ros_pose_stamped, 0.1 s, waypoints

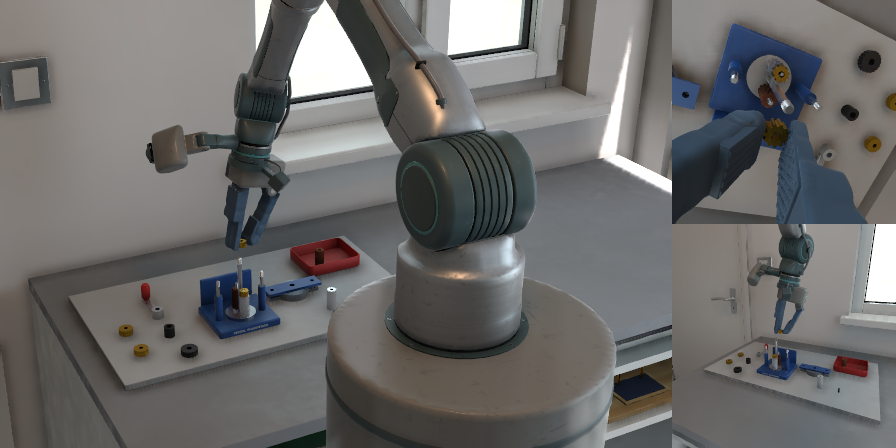R 628 38 158, -2 21 -98, -8 97 21, 15. Base. Camera -915 680 977, 80 -43 -43, -47 -88 1
pose: {position: {x: 0.6277, y: 0.0384, z: 0.1578}, orientation: {x: 0.040, y: -0.994, z: -0.105, w: 0.004}}
gripper: {position: 0.0145}
base: {forward: 0.0000, left: 0.0000, turn_left: 0.000}

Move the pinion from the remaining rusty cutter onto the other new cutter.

pose: {position: {x: 0.6224, y: 0.0183, z: 0.1584}, orientation: {x: 0.040, y: -0.994, z: -0.104, w: 0.002}}
gripper: {position: 0.0076}
base: {forward: 0.0002, left: 0.0001, turn_left: 0.000}
